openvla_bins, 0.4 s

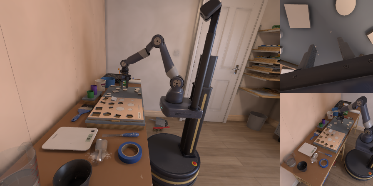R -148 -53 1219, -7 94 33, 70 -19 69, 52. Base. Camera 484, 7 -94 -34

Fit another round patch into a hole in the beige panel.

127 115 184 132 82 111 121 128 128 128
